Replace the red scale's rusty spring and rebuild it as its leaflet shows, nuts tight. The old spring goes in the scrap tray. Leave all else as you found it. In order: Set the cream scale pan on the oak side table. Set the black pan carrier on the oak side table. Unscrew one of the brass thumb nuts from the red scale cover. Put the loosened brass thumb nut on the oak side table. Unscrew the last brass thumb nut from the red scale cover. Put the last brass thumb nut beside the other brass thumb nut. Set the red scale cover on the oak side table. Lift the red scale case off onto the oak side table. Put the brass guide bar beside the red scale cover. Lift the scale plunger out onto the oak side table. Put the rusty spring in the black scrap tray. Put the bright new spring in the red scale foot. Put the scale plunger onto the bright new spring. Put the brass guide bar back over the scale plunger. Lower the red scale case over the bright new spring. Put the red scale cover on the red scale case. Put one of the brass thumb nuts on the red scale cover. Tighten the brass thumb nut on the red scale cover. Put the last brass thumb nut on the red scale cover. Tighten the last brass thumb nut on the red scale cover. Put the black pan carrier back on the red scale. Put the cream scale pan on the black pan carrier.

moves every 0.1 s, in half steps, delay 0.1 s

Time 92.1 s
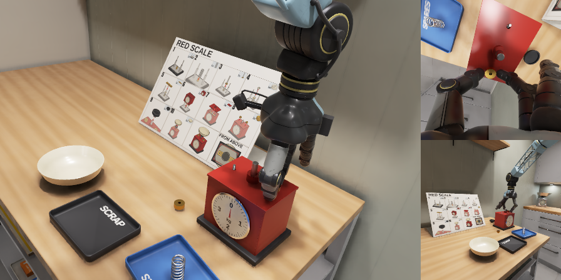C529 R539588379500600500554500584025t500474676i530607671m500522678r470609670e455456329

R500498500500598500500i500508495m500501500r500506496
R500500498500598500500t500503500i500517487m500498500r500515487
R500498498500598500500t500504500m500496500r500514488
R500500500498586500500t500500501m500500501
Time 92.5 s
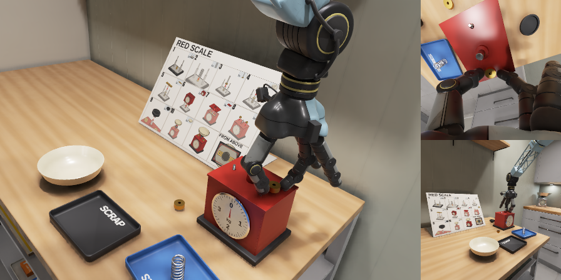C529 R539588378500600500598500521023t500475676i530621661m500522678r470620661e450456338

R500500500498550500500t500504499i500503497m500494498r500503498
R500500502500504500500t500510497i500496503m500486495r500495504
R500500500500452500500t500514494i500493506m500480491r500493506
R500500500500414500500t500513495i500492506m500482493r500492506
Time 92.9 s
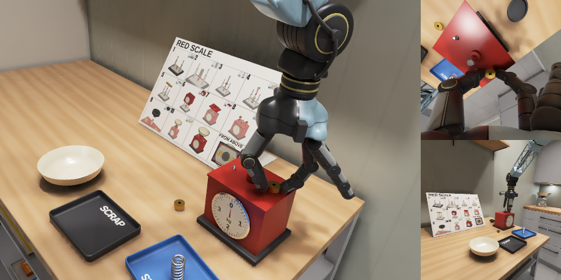C529 R539588378500600500600500505019t500476676i530622660m500519677r470621660e449457341

R500498500502400500500t500514495i500492506m500481492r500492506
R500498500502400500500i500492506r500492506
R500498500502400500500i500492505r500492505
R498498502500400500500i500492505r500492505
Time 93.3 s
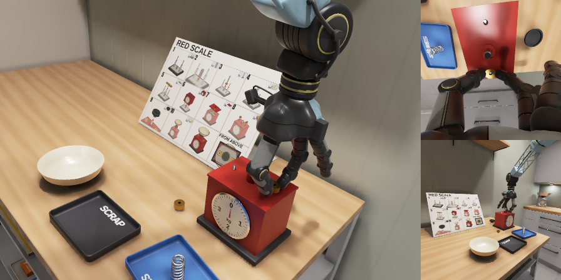C529 R539588379500600500573500568018t500477675i530612667m500518677r470612667e452456334

R498498500500400500500i500492505r500492505e522504458
R498498500500400500500i500492505r500492505
R500498500502424502500t500507498i500498501m500490497r500498501
R500498500500462502500t500499500i500504498m500499500r500504497
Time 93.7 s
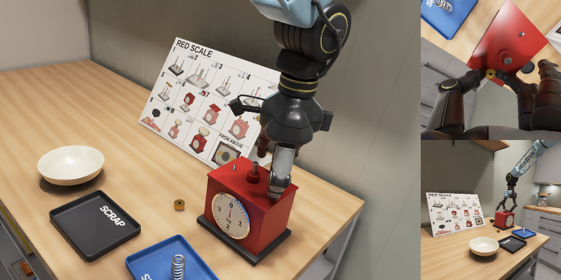C529 R539588379500600500511500599018t500478675i530603673m500519677r470603673e456457326

R498498500500492500500m500500499
R498500500t500499500m500500499
Rt500499500i500501499m500500499
Rm500501500
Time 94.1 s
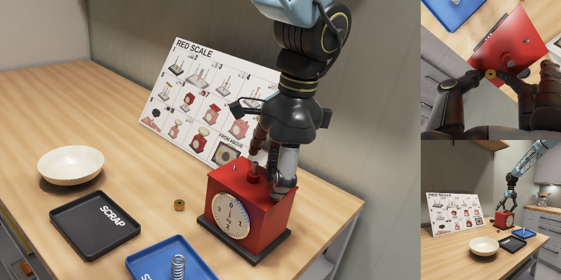C529 R539588379500600500503500600022t500476676i530608670m500521677r470607669e457457324

Rt500498500m500501500
R500500500500522500500m500501500
R500500500500558500500
R500500500500588500500
R500498500498598500500i500506496m500501501r500506496
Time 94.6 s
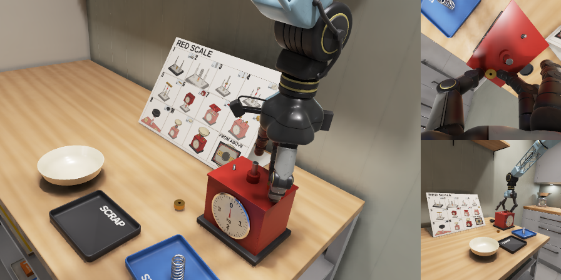C529 R539588379500600500521500598025t500474676i530608670m500522677r470608669e456457326

R500498500498600500500i500510493m500502501r500510494
R500500500500598500500
R500500498500598498500t500501500i500512490m500500501r500512491
R500500498500598500500t500505500m500496500r500508493
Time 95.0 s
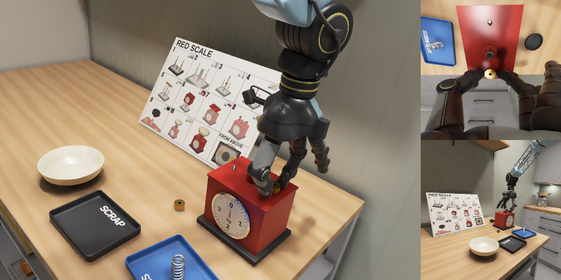C529 R539588379500600500580500561026t500474676i530616664m500523678r470617664e452456334

R500498500498596500500t500503499i500506495m500495498r500505495
R500500500498570500500t500500501i500503498m500498500r500503497
Rt500502499m500497499r500501499
R500500500500476500500t500508498i500495504m500490497r500497503
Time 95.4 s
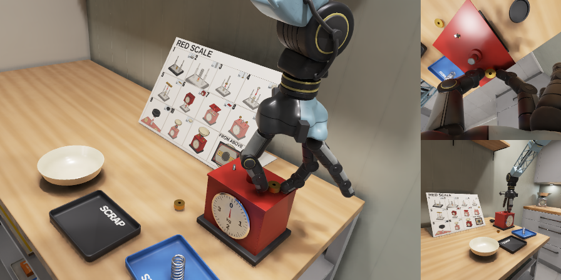C529 R539588378500600500600500501022t500475676i530625657m500520677r470623658e449457341

R500500500502430500500t500513495i500493506m500482493r500493506
R500500500502404500500t500514495i500493506m500479492r500493506
R500498500500398500500t500514495i500492506r500492506
R500498500500400500500i500492506r500492506
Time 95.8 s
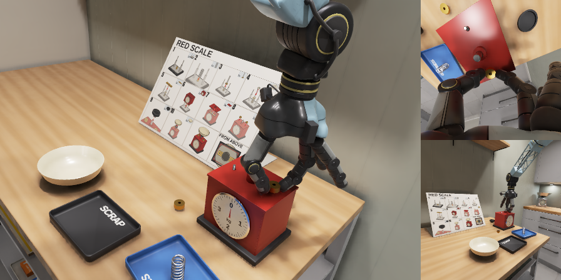C529 R539588379500600500593500538018t500477675i530619662m500519677r470619662e451456337

R498498500500400500500i500492506r500492506
R498498500502400500500i500492505r500492505e522502456
R498498500502400502500i500492505r500492505
R500498500500408502500t500510497i500495503m500485494r500495503
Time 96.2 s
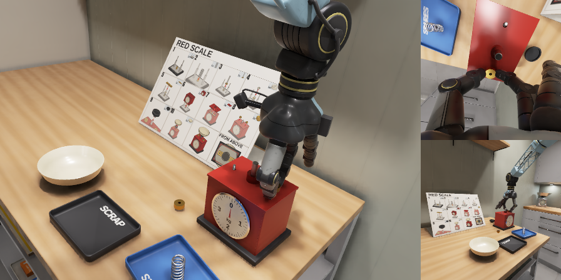C529 R539588379500600500545500590018t500478675i530610669m500519677r470610668e454456329

R500500500500442500500t500503499i500502499m500494498r500502499
Rt500499500i500506497m500500499r500505497
Rm500501500
R500500500500508500500t500499500
